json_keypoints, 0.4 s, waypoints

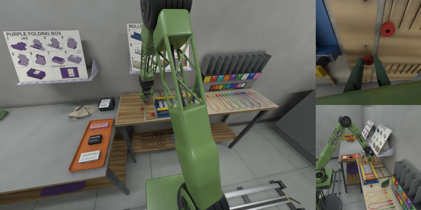R 749 179 26, 22 6 -97, -27 96 0, 27. Base. Camera 23 182 627, 74 -11 -66, -15 -99 0
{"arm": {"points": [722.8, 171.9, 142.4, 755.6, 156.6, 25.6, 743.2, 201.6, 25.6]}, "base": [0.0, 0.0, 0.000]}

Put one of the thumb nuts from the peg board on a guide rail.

{"arm": {"points": [691.5, 132.9, 200.9, 724.4, 126.4, 84.1, 709.2, 161.3, 84.1]}, "base": [0.1, -0.5, 0.000]}
